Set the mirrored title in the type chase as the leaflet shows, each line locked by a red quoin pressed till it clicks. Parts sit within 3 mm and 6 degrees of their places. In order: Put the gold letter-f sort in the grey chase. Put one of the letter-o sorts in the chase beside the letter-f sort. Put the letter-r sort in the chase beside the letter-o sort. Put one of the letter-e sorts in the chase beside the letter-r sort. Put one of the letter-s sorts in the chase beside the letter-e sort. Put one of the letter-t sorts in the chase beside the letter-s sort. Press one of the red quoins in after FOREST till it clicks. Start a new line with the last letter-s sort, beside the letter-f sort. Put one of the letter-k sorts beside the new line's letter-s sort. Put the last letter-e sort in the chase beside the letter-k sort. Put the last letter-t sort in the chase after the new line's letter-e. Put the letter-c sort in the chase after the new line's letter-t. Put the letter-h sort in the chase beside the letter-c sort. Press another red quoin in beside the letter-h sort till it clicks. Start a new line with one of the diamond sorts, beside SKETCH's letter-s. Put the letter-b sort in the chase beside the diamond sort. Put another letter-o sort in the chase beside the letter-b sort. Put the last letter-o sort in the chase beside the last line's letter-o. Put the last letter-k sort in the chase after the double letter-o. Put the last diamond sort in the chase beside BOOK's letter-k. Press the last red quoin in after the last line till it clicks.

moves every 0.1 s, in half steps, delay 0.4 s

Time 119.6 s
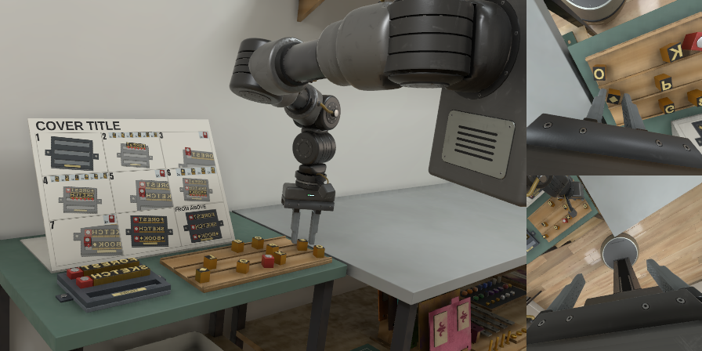C512 R586497508500600500593500538110e645418532 L533600550500600500401500487029e500507506

hold
L500500500
hold
hold
hold
L501492498
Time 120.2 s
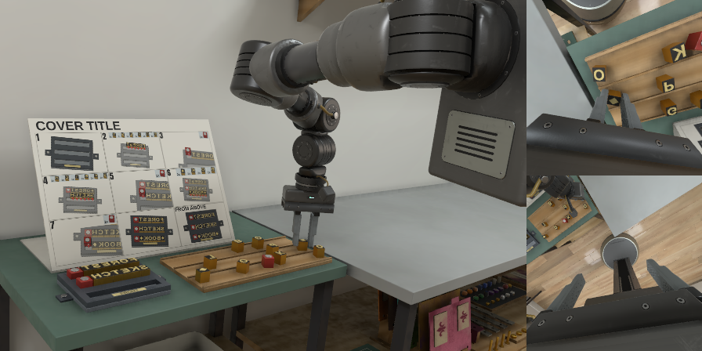C512 R586497508500600500593500538110e645418532 L533602551500600500401500488021e501508506

L501480498
L500468500
L500460500
L494462495500502500500e488460498
L483468483500506500500e478456492
L461478462500514500500e455468473
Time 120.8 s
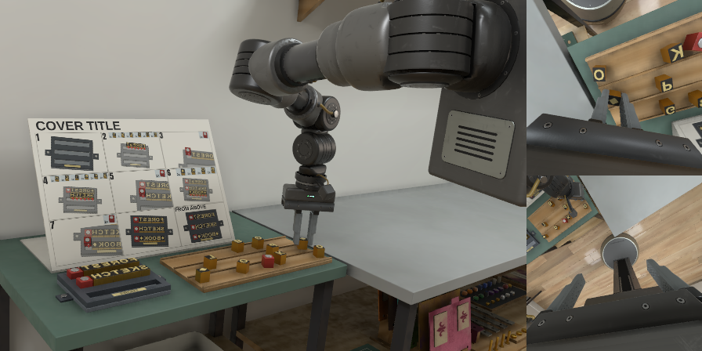C512 R586497508500600500593500538110e645418532 L533600550500600500401500487020e500507506

L436486439498526499500e430480450
L418492424498532499500e419482435
L411498416498534499500e418484427
L414500416500534500500
L416498420500534500500
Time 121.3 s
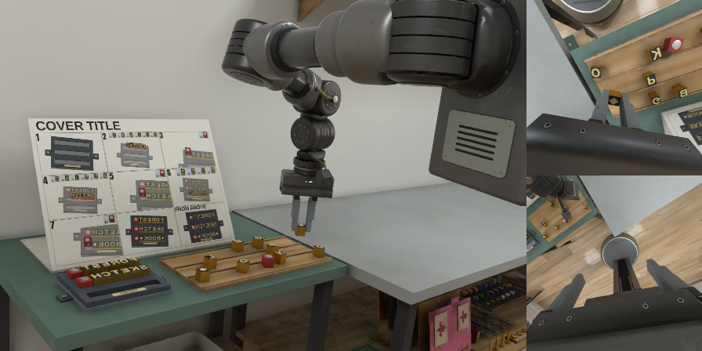C512 R586497509500600500593500538110e645418532 L530592547500600500400500492020e495499504

L416498420500534500500
L416500420499534502500
L414500418499534502500
L413500417500534500500
L414498418500532500500
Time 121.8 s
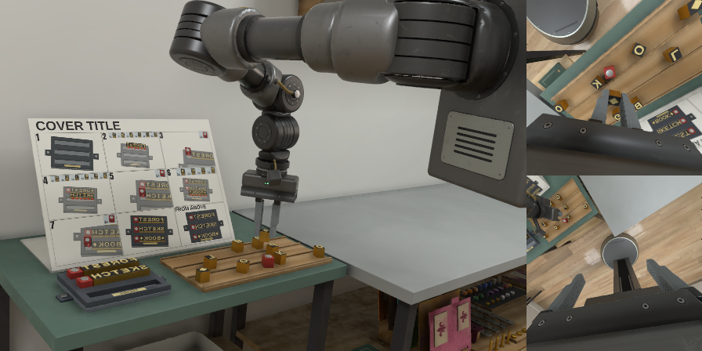C512 R586497508500600500593500538110e646418532 L508591527500600500402500521020e475495484

L414498418499532502500
L416498420499534502500
L414500418500534500500
L419502422500532500500e483490408
L425504430500528500500
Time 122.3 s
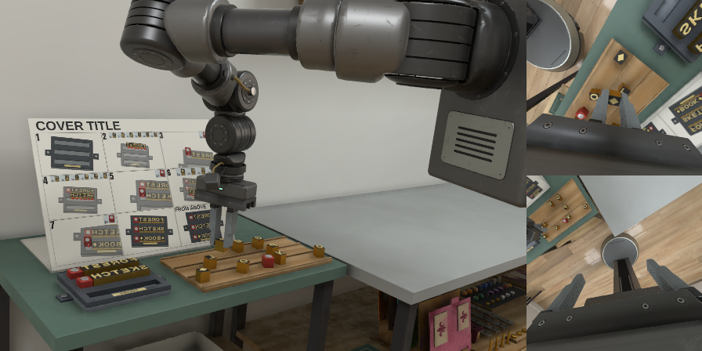C512 R586497508500600500593500538110e646418532 L487591506500600500413500549020e461493459

L443508447499524502500
L463516464499516502500
L480524481500510500500
L492530491
L498530499500500500500
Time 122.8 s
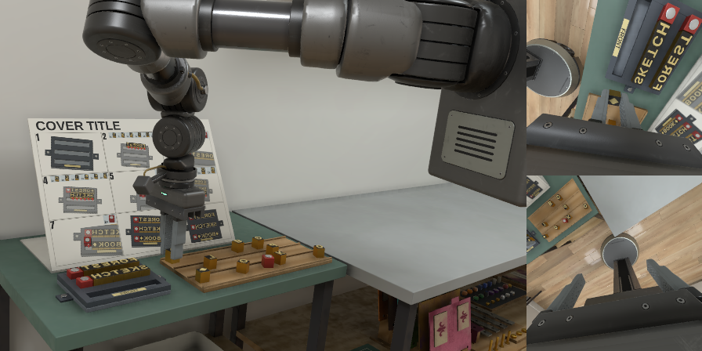C512 R586497508500600500593500538110e645418532 L466591486500600500430500571020e456492435

L502528501
L503522503
L507518504
L506510505
hold
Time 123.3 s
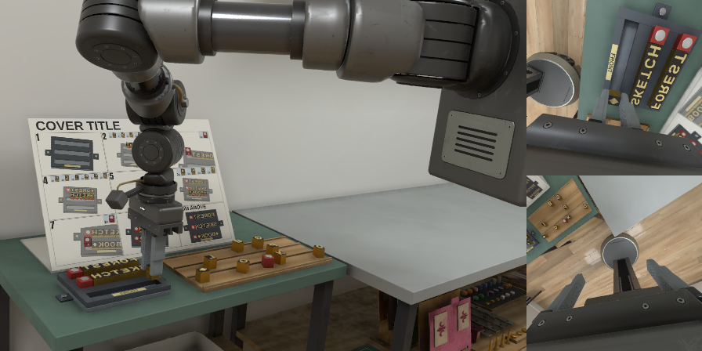C512 R586497508500600500593500538110e645418532 L461597481500600500436500577020e456494431

L502500501
hold
hold
L502500501500500500510
L502500501500500500509
hold
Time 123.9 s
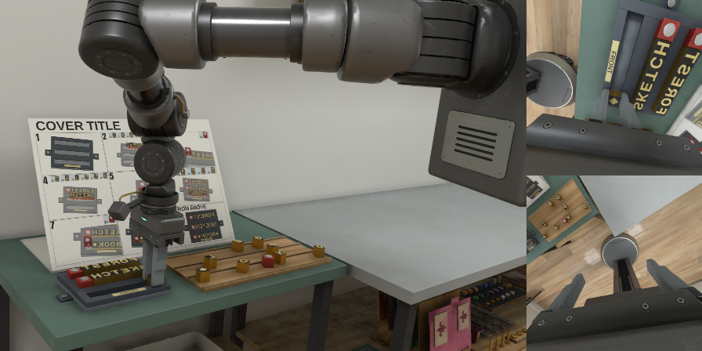C512 R586497508500600500593500538110e645418532 L462602482500600500435500576020e456496433

hold
L501490498
L500470497
L505460507
L513466522
L530478548500498500500
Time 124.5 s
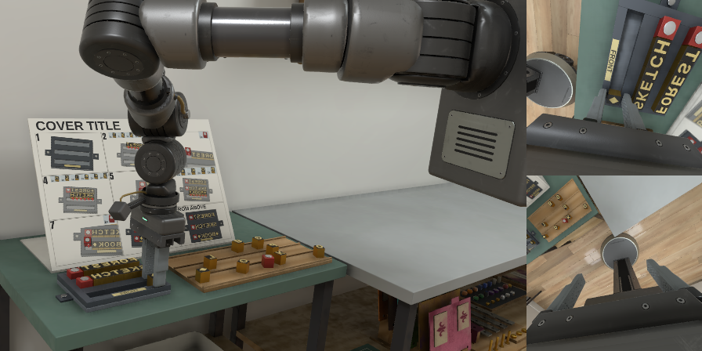C512 R586497508500600500593500538110e645418532 L462602482500600500436500576029e456496433

L549486582
L562492604500496500500e517496613
L568498609
L568498606500496500500
L569500604500494500500
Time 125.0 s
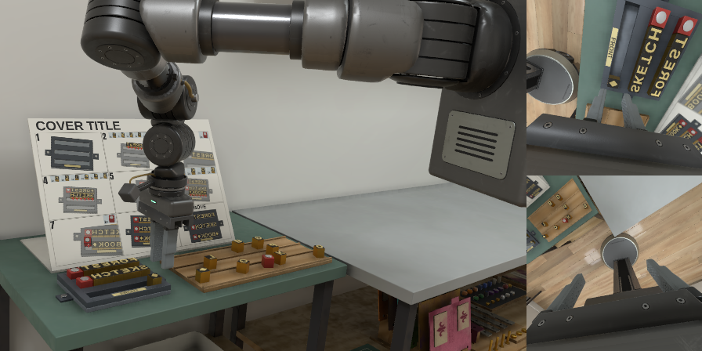C512 R586497508500600500593500538110e645418532 L466594488500600500435500576029e456494435

L566500605
L567500608500496500500
L563500602500496500500
L557502591500496500500e559504588
L546506572
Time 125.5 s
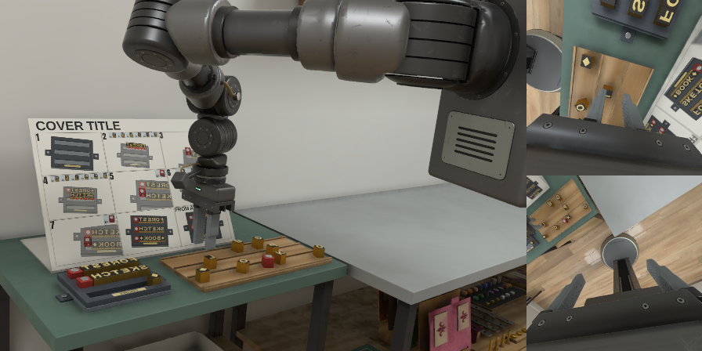C512 R586497508500600500593500538110e645418532 L482594515500600500432500573029e463494463

L530508548503498500500
L516510524
L505506509
hold
hold
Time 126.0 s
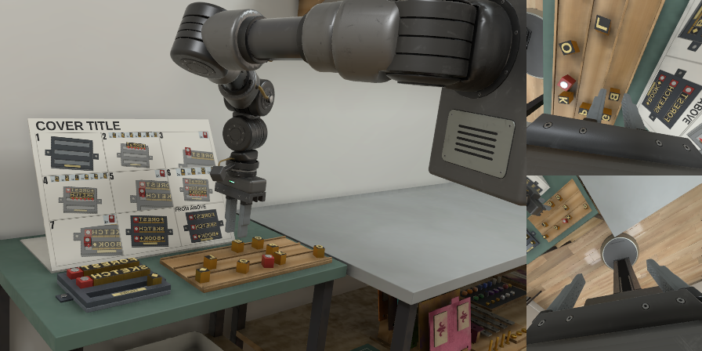C512 R586497509500600500593500538110e645417532 L496595538500600499430501571029e477496487

hold
L501514498
L500530497
L500532497
L499520502500498500471
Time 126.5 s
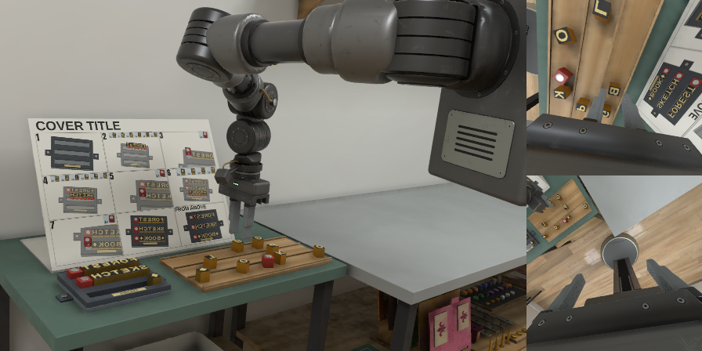C512 R586497508500600500593500538110e645417532 L497596540500600500430500571029e479498489

L500510500
hold
hold
hold
hold
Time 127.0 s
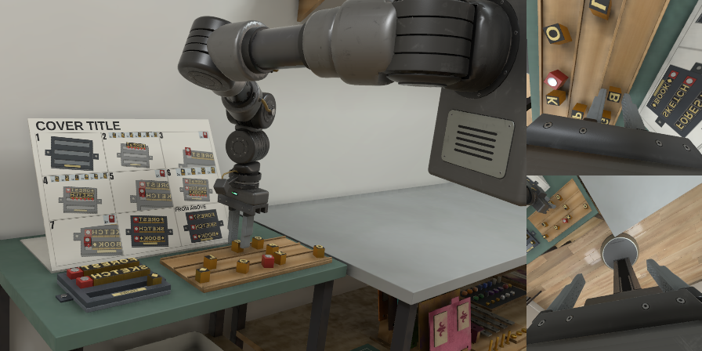C512 R586497508500600500593500538110e645417532 L497601539500600500429500570029e480501490

L500496500
L500486500
L500474500
L500462500
L501458498500504500500
L495464491500516500500
L485474477500534500500
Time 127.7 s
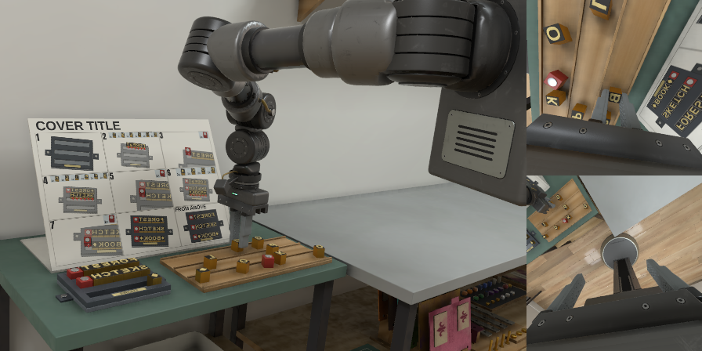C512 R586497508500600500593500538110e645417532 L497601539500600500429500570020e480501490

L471484457500564500500e470470467
L459490440500592500500e462468452
L454496428498608499500e458470444
L453498425498610499500e457474439
L454498428500610500500e465474439
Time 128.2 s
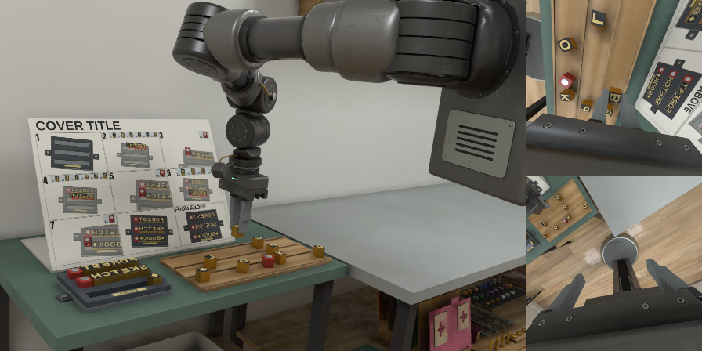C512 R586497508500600500593500538110e645417532 L496592537500600500437500578020e477495487

L452498429500610500500e459490430
L452498426500612500500e462496424
L452500426500612500500e464508418
L454500428500610500500e470508420
L454500428500610500500e473512417
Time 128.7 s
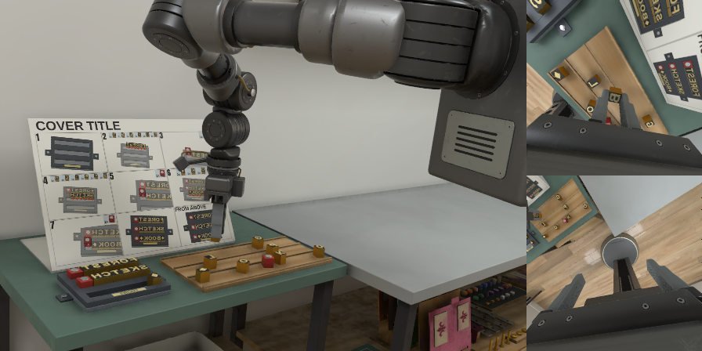C512 R586497508500600500593500538110e645417532 L485591521500600500520500598020e467488473

L452496429500612500500e477504418
L454500428499610502500
L454500428500610500500e486506420
L454500430500610500500
L457502436500600500500
